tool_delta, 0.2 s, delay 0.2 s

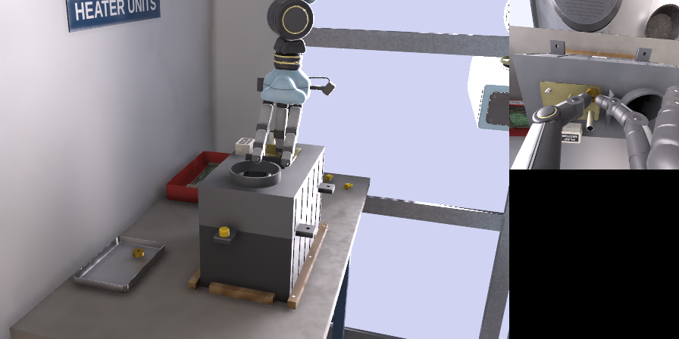R 73 370 1135, 0 100 1, -27 1 -96, 5, tips 0 -17 176, 30 122 159, 0 12 176, -30 125 157. Base. Camera 651, 1 35 94, 100 -2 0

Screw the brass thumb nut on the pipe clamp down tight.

R501499502500500613506t500500500i500503497m500506504r500500499 B500500500
